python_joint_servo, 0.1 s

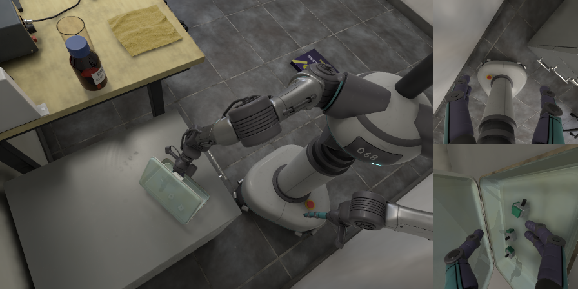R joints 111 22 -37 104 -39 55 -145, 344 -434 634, 72 -20 -67, -65 17 -74, 52, tips 0 -34 96, 8 29 97, -8 29 97. L joints 114 8 64 106 109 64 -2, 275 -8 707, 0 0 -100, 0 -100 0, 83, tips 0 50 96, 8 -49 97, -8 -49 97. Torso joints 102. Camera 516 -296 1363, -44 -8 -90, -41 91 12
right.servo_j([1.929, 0.382, -0.645, 1.811, -0.681, 0.953, -2.524])
right.gripper.move(0.052)
right.move_thumb(0.000, -0.034, 0.096)
right.move_index(0.008, 0.029, 0.097)
right.move_middle(-0.008, 0.029, 0.097)
left.servo_j([1.981, 0.131, 1.122, 1.843, 1.897, 1.111, -0.028])
left.gripper.move(0.083)
left.move_thumb(0.000, 0.050, 0.096)
left.move_index(0.008, -0.049, 0.097)
left.move_middle(-0.008, -0.049, 0.097)
torso.move(0.102)

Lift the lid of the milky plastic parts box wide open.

right.servo_j([1.929, 0.378, -0.643, 1.798, -0.694, 0.931, -2.508])
right.gripper.move(0.062)
right.move_thumb(0.000, -0.035, 0.096)
right.move_index(0.008, 0.036, 0.097)
right.move_middle(-0.008, 0.036, 0.097)
left.servo_j([1.981, 0.130, 1.123, 1.840, 1.898, 1.112, -0.030])
